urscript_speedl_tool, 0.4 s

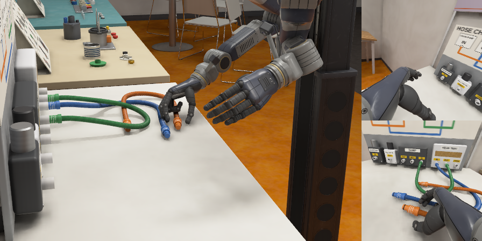R -7 590 1640, -7 81 -58, -99 -14 -7, 46, tips 15 16 125, 23 77 125, 7 77 126, -10 40 66, -21 39 59. L 78 403 1212, -82 55 14, 25 13 96, 96, tips 15 12 123, 21 -106 124, 4 -106 125, -13 -107 122, -28 -104 102. Base. Camera 609, 0 34 94, 100 0 0

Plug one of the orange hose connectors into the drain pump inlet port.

speedl(in_tool([-0.001, 0.001, 0.011, 0.00, 0.00, 0.00]), a=5) # right
rq_move(157) # right
set_thumb([0.001, 0.015, 0.000]) # right
set_index([0.000, -0.010, 0.000]) # right
set_middle([0.000, -0.013, 0.000]) # right
set_ring([0.000, 0.000, 0.000]) # right
set_little([0.000, 0.000, 0.000]) # right
speedl(in_tool([0.000, 0.000, 0.000, 0.00, 0.00, 0.00]), a=5) # left
rq_move(0) # left
set_thumb([0.000, 0.000, 0.000]) # left
set_index([0.000, 0.000, 0.000]) # left
set_middle([0.000, 0.000, 0.000]) # left
set_ring([0.000, 0.000, 0.000]) # left
set_little([0.000, 0.000, 0.000]) # left
set_base([0.000, 0.000, 0.000])
